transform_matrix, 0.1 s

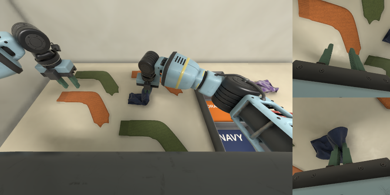R 557 -7 873, 11 2 -99, -14 -99 -4, 8. L 500 343 984, 1 0 -100, 1 -100 0, 43. Base. Head 0 54. Camera 166 0 1347, 59 0 -81, 0 -100 0
right matrix: 0.984 -0.140 0.113 0.557 -0.143 -0.989 0.023 -0.007 0.109 -0.039 -0.993 0.873; gripper: 0.008
left matrix: 1.000 0.008 0.010 0.500 0.008 -1.000 0.002 0.343 0.010 -0.001 -1.000 0.984; gripper: 0.043
base: 0.000 0.000 0.000
head: 0.001 0.940

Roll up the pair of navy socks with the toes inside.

right matrix: 0.989 -0.079 0.122 0.552 -0.076 -0.997 -0.031 0.008 0.124 0.021 -0.992 0.878; gripper: 0.004
left matrix: 1.000 0.008 0.010 0.500 0.008 -1.000 0.001 0.343 0.010 -0.001 -1.000 0.984
